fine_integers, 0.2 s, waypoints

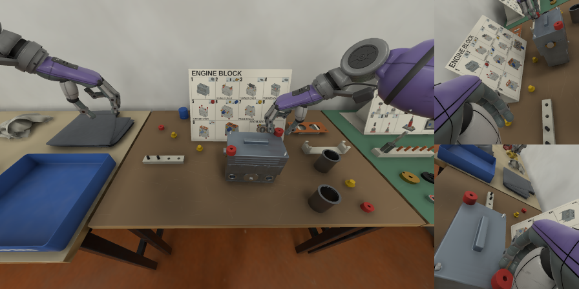R 532 -195 979, -1 2 -100, 33 94 2, 30, tips 15 24 124, 23 69 125, 6 69 125, -10 40 66. L 537 322 1042, 0 0 -100, -50 86 0, 38, tips 15 -21 124, 23 -73 126, 7 -74 125, -10 -40 66. Base. Head 0 45. Camera 183 0 1263, 71 0 -71, 0 -100 0
53196,-19452,97919,-5263,-30794,-343,2996,1473,2423,12435,2346,6894,12538,602,6944,12529,-986,4037,6609,53659,32172,104197,8171,-30281,15,3780,1519,-2060,12422,2334,-7317,12553,670,-7362,12520,-998,-4037,6581,0,0,0,0,7847

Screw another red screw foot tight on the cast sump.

53259,-19391,97898,1940,-31147,-259,2993,1490,2436,12435,2344,6842,12535,602,6949,12525,-980,4021,6533,53671,32208,104195,8168,-30277,26,3782,1518,-2062,12426,2330,-7311,12555,673,-7367,12517,-1000,-4048,6532,0,1,0,0,7830
